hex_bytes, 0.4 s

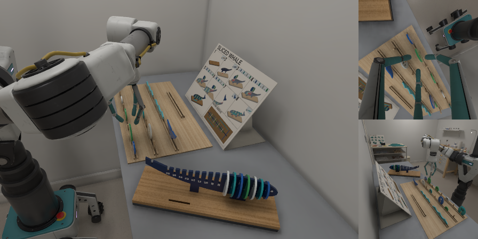R -147 466 640, 0 100 0, -75 0 66, 46, tips 0 -29 199, 25 14 200, -26 15 200. Base. Camera 1429, 3 59 81, 100 -5 0

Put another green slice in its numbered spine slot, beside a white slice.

7F57FA8288078047FDBD1800800800800800800800800800800800800
